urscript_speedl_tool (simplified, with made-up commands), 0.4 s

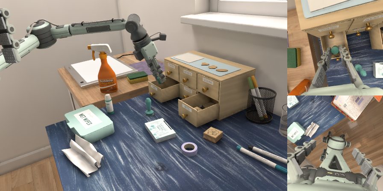R -244 98 305, 0 100 0, -28 0 -96, 116. L 29 353 878, 33 93 18, 48 0 -88, 26. Camera 452, -4 44 90, 100 10 0

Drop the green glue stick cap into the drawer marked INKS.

right: speedl(in_tool([0.000, 0.000, 0.000, 0.00, 0.00, 0.00]), a=5)
right: rq_move(0)
left: speedl(in_tool([-0.001, -0.001, 0.095, 0.00, 0.00, 0.00]), a=5)
left: rq_move(205)
